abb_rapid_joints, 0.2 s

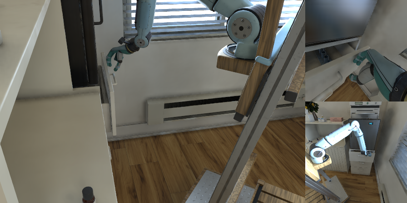R joints 7 60 -8 105 -29 -39 44, 898 -135 716, 24 29 -93, 95 -25 16, 38, tips 15 20 124, 24 74 125, 6 73 125, -10 40 66, -21 39 60. Torso joints 596. Camera -1 942 1311, 45 -74 -50, -85 -53 2
MoveAbsJ [6.8,59.8,-8.2,105.3,-29.0,-39.0,43.9], vmax, fine, tool0;
g_MoveTo 38.1;
Set_thumb [14.8,20.4,124.2];
Set_index [23.7,74.1,125.0];
Set_middle [6.3,73.0,124.7];
Set_ring [-9.8,40.3,65.9];
Set_little [-21.0,39.4,59.8];
Set_torso [595.9];

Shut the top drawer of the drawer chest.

MoveAbsJ [3.9,60.8,-7.5,101.4,-26.1,-35.5,44.1], vmax, fine, tool0;
g_MoveTo 39.5;
Set_thumb [14.9,20.0,124.1];
Set_index [24.8,76.6,125.6];
Set_middle [6.3,73.3,124.8];
Set_ring [-9.8,40.5,65.6];
Set_little [-21.5,39.4,59.1];
